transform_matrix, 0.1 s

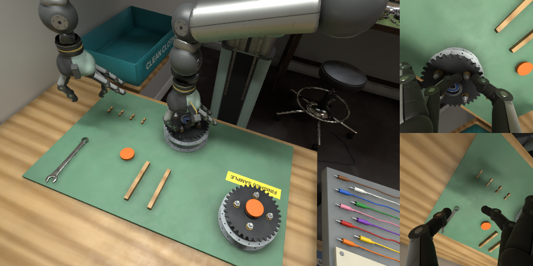R 466 -390 145, -1 0 -100, -64 77 0, 58, tips 0 -39 145, 23 103 129, 0 37 146, -23 101 131. L 427 -96 102, 0 0 -100, 64 -76 0, 16, tips 0 18 145, 23 -101 131, 0 -16 146, -23 -100 131. Base. Camera 869 65 626, -64 -15 -76, -34 94 10
right matrix: -0.767 -0.642 -0.006 0.466 -0.642 0.767 0.002 -0.390 0.003 0.005 -1.000 0.145; gripper: 0.058; thumb: 0.000 -0.039 0.145; index: 0.023 0.103 0.129; middle: 0.000 0.037 0.146; ring: -0.023 0.101 0.131
left matrix: 0.764 0.645 -0.001 0.427 0.645 -0.764 0.003 -0.096 0.001 -0.003 -1.000 0.102; gripper: 0.016; thumb: 0.000 0.018 0.145; index: 0.023 -0.101 0.131; middle: 0.000 -0.016 0.146; ring: -0.023 -0.100 0.131
base: 0.000 0.000 0.000

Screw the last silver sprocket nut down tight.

right matrix: -0.767 -0.642 -0.006 0.466 -0.642 0.767 0.001 -0.391 0.004 0.004 -1.000 0.145; thumb: 0.000 -0.038 0.145; ring: -0.023 0.103 0.129
left matrix: 0.535 0.845 -0.003 0.427 0.845 -0.535 0.003 -0.097 0.001 -0.004 -1.000 0.100; gripper: 0.010; thumb: 0.000 0.016 0.145; index: 0.023 -0.103 0.129; middle: 0.000 -0.014 0.146; ring: -0.023 -0.102 0.129
